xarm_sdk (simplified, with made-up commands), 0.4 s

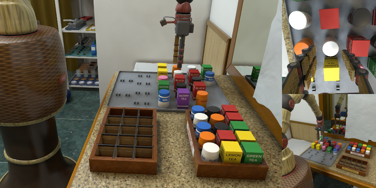R 679 173 113, 0 0 -100, 10 -100 0, 55. Base. Camera 658 -889 459, -12 89 -44, 99 15 2
arm.set_servo_cartesian([678.8, 172.6, 113.1, -179.7, 0.0, 5.7])
arm.set_gripper_position(354)
base.move(0.0, 0.0, 0.0)

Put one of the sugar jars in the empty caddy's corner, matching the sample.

arm.set_servo_cartesian([678.8, 170.0, 112.5, -179.6, 0.0, 5.7])
base.move(-0.1, 0.1, 0.0)
